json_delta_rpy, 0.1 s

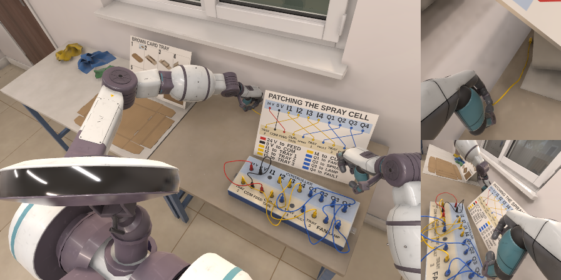R 657 -320 228, -4 4 -100, 71 70 1, 19, tips 25 30 133, 25 86 135, 8 54 93. L 942 184 63, 6 13 -99, -90 43 0, 0, tips 24 -48 134, 28 -66 136, 9 -55 85. Base. Camera 85 -299 1084, 46 42 -78, 54 -83 -14

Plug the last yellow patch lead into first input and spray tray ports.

{"right": {"grip": 0.17}, "left": {"position": {"x": -2.6, "y": 4.0, "z": 5.8}}}
